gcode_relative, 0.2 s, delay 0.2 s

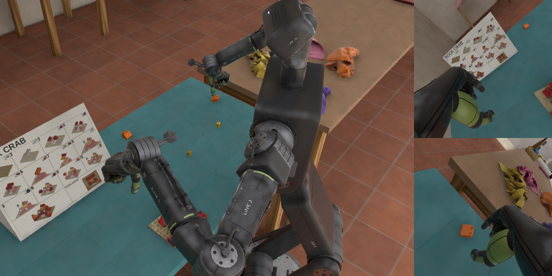R 347 -588 83, -1 0 -100, -17 -98 0, 29, tips 15 16 125, 15 77 125, 7 43 75, -10 40 66, -22 39 60. L 400 288 334, 0 -1 -100, -88 47 0, 25, tips 14 -19 124, 15 -75 125, 6 -43 74, -10 -40 66, -21 -39 60. Base. Camera 29 981 1164, 17 -74 -65, -97 -25 4

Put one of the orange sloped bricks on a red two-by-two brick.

T1 G91 G1 X0.0 Y-5.8 Z-5.2 A0.0 B0.2 C2.3 S28.6
T2 G91 G1 X0.0 Y0.0 Z0.0 A0.0 B0.0 C0.0 S25.0
